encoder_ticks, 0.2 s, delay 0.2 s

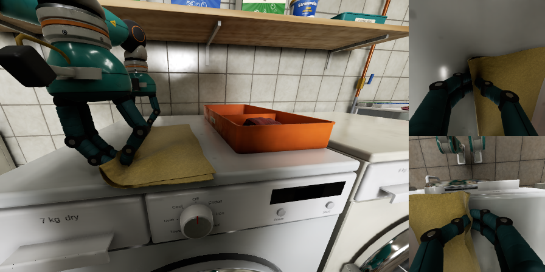R joints 124 26 -85 96 99 -81 7, 399 90 23, 0 -3 -100, 2 100 -3, 0, tips 0 -19 143, 12 -5 144, -12 -5 144. L joints 113 39 -81 59 -83 85 -46, 635 92 22, 0 -3 -100, 0 -100 3, 0, tips 0 4 146, 12 -12 146, -12 -11 147. Torso joints 399. Base. Head -10 18. Camera 190 -16 120, 94 -16 -31, -17 -99 0
3454,2341,1076,3145,3175,1127,2127,0,0,-19,143,12,-5,144,-12,-5,144,3334,2492,1131,2719,1108,3018,1524,0,0,4,146,12,-12,146,-12,-11,147,399,0,0,2048,1935,2252

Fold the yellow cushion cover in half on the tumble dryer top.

3436,2357,1085,3165,3157,1162,2129,0,0,2,134,12,-20,134,-12,-20,134,3340,2479,1115,2705,1094,3031,1524,0,0,-24,126,12,9,136,-12,13,135,399,0,0,2048,1935,2252
